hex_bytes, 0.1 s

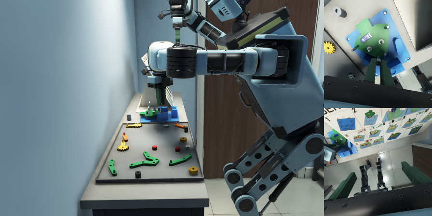R 78 36 1352, 0 100 0, 5 0 100, 110. L -11 284 1125, 0 100 0, 72 0 69, 12. Base. Camera 1181, -1 27 96, 100 3 0

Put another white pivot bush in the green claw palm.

800800800800800800000800800816800800800FFF800800800
